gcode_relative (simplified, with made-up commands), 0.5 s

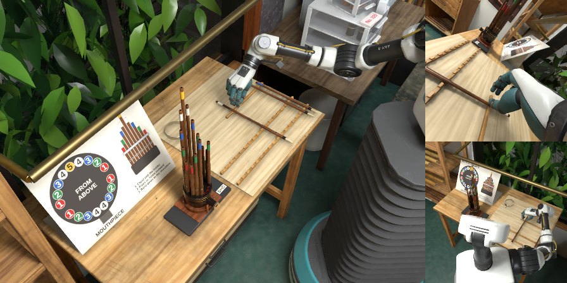R 533 -369 78, 14 17 -97, 62 75 22, 13, tips 15 32 124, 24 61 125, 7 61 126, -10 40 66, -22 39 60. Base. Camera 662 725 1136, -2 -65 -76, -100 3 0

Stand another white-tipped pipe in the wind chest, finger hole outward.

G91 G1 X-0.1 Y0.5 Z-5.0 A0.0 B0.0 C0.0 S13.2
